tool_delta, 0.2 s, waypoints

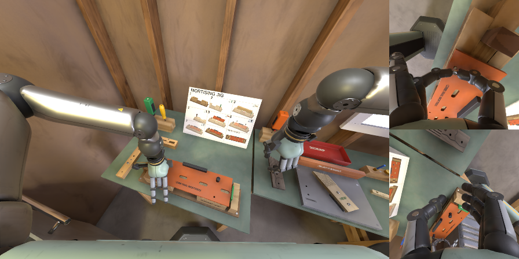R 289 437 243, 1 100 0, 28 0 -96, 30, tips 0 -25 145, 23 23 146, 0 23 146, -23 23 146. L -137 571 228, 1 100 -9, -3 9 100, 7, tips 0 15 129, 23 -96 135, 0 -10 131, -23 -92 138. Base. Camera 1523, 0 74 68, 100 0 0

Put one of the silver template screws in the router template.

R500500500500500500501t500500500i500500500m500500500r500500500 L500500503500500500493t500499499i500500500m500503498r500497498 B500500500
